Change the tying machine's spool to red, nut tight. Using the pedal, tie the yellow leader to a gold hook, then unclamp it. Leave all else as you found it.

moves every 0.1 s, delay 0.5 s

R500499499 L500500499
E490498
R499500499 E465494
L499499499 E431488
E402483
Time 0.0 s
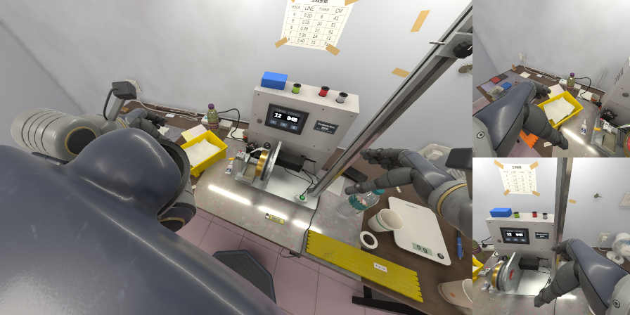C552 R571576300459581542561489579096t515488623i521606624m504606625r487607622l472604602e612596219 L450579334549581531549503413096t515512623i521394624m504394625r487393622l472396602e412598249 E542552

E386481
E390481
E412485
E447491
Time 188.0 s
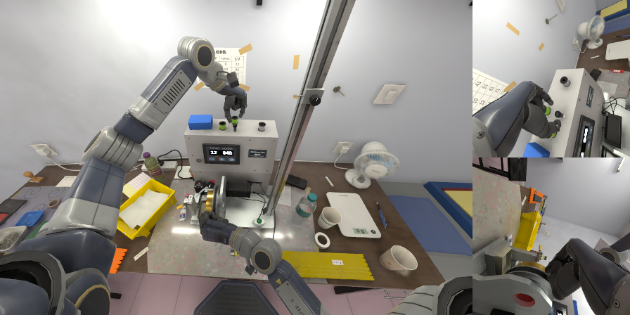C545 R477635311467538587406488469000t521544580i518545623m506543575r490540566l478539559e566631217 L499577377499600499427499432020t515478624i515428626m507457574r490460566l479461560e429563316 E503546

L500504498t500497500i499505500
L499509497500500499500i500505500
L499512497t500496500
L499512498i501505499
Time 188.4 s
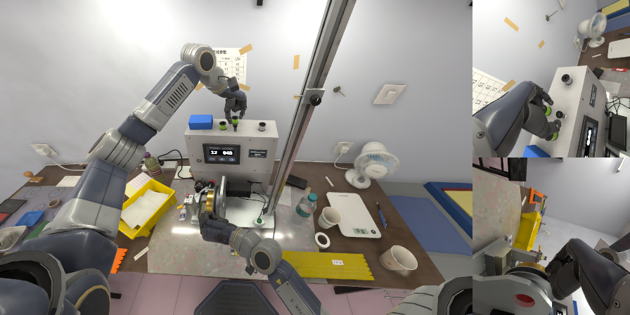C545 R477635311467538587406488469000t521544580i518545623m506543575r490540566l478539559e566631217 L499579379499600500427499432020t515478624i515428626m507457574r490460566l479461560e430565316 E503546

L500509498t501492499i501510498m500500498r500500498l500500498
Lt500499500i500502500m500499500r499500500l501500500
Li499496501r500500501l500500501
Ll500500501
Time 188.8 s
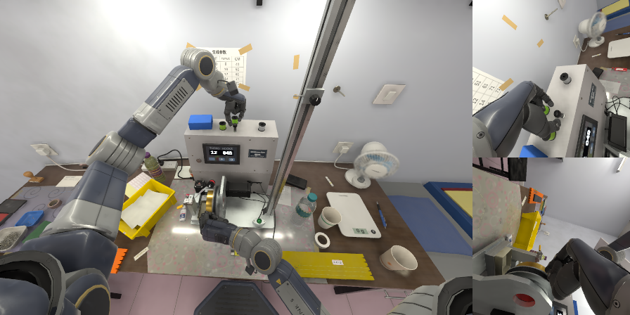C545 R477635311467538587406488469000t521544580i518545623m506543575r490540566l478539559e566631217 L499582378500600500427500432016t515476624i515432626m507457574r490460566l479461560e429567316 E503546

Li500499500
Lt500496500i501506500
Lt500495500
Li500505500
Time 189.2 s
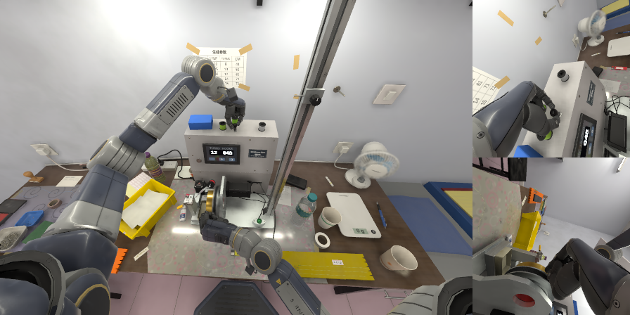C545 R477635311467538587406488469000t521544580i518545623m506543575r490540566l478539559e566631217 L499585378500600500427500432009t515472624i516438625m507456574r490460565l479461559e428570315 E503546

Lt500496500i500506500
Lt500501500i500502499
Lt500494498i501508497m500501499r500500499l500500499
Lt501486496i502513495m500500497r500500497l501500497
Lt502482494i503515494
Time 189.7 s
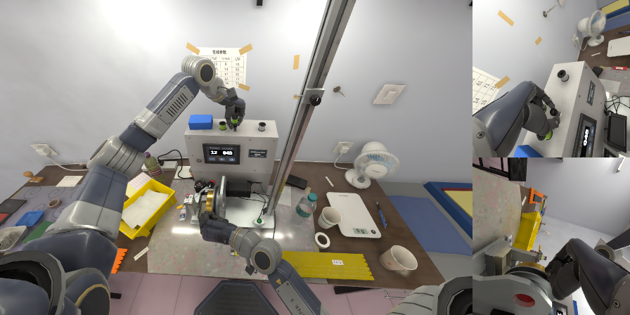C545 R477635311467538587406488469000t521544580i518545623m506543575r490540566l478539559e566631217 L499585378500600500427500432008t515471624i516438626m507456574r490460566l478461560e428570315 E503546

Lm500500497r500500497l501499497
Li503516494m500500497r500500497l501499497
Lm500500497
Lt502485495m500500497r500500497l500500498
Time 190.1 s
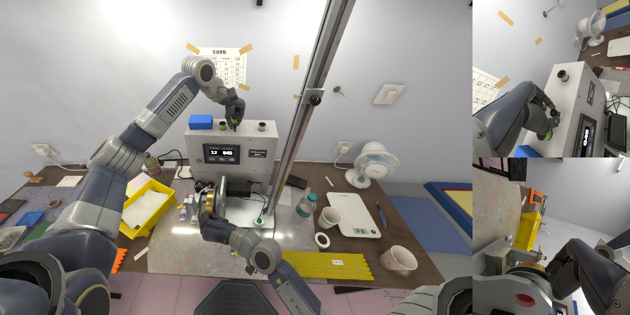C545 R477635311467538587406488469000t521544580i518545623m506543575r490540566l478539559e566631217 L499585378500600500427500432006t515470624i516441625m507456574r490460566l478461559e428570315 E503546

hold
L500496499m500500497r500500497l500500498
L500490499
L500479497504501500500m500500497r499499498l500499498
